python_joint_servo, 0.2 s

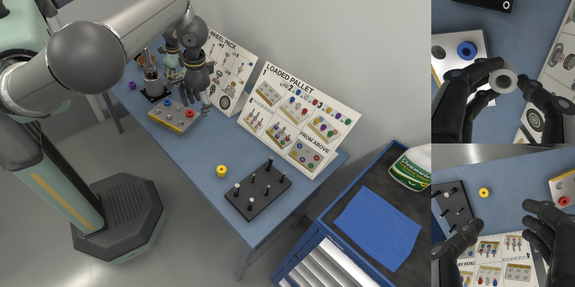R joints 142 49 -131 114 -80 30 47, 473 -308 1129, 0 -1 -100, -15 99 0, 50, tips 0 -35 145, 23 33 146, 0 33 147, -23 33 146. L joints 102 19 -113 94 -70 10 4, 536 86 939, 0 1 -100, 94 33 0, 32, tips 0 26 144, 23 -8 146, 0 -24 146, -23 -9 147. Torso joints 764. Base. Camera 261 -848 1667, 28 55 -78, 89 -45 0
right.servo_j([2.481, 0.850, -2.279, 1.983, -1.389, 0.518, 0.819])
right.gripper.move(0.050)
right.move_thumb(0.000, -0.035, 0.145)
right.move_index(0.023, 0.033, 0.146)
right.move_middle(0.000, 0.033, 0.147)
right.move_ring(-0.023, 0.033, 0.146)
left.servo_j([1.787, 0.337, -1.975, 1.647, -1.229, 0.176, 0.067])
left.gripper.move(0.032)
left.move_thumb(0.000, 0.026, 0.144)
left.move_index(0.023, -0.008, 0.146)
left.move_middle(0.000, -0.024, 0.146)
left.move_ring(-0.023, -0.009, 0.147)
torso.move(0.764)
base.move(0.000, 0.000, 0.000)

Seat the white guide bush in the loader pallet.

right.servo_j([2.482, 0.850, -2.278, 1.982, -1.390, 0.519, 0.817])
right.gripper.move(0.049)
right.move_thumb(0.000, -0.034, 0.145)
right.move_middle(0.000, 0.033, 0.146)
left.servo_j([1.751, 0.252, -1.951, 1.650, -1.223, 0.152, 0.212])
left.gripper.move(0.018)
left.move_thumb(0.000, 0.013, 0.140)
left.move_index(0.023, -0.001, 0.144)
left.move_middle(0.000, -0.017, 0.144)
left.move_ring(-0.023, -0.001, 0.144)
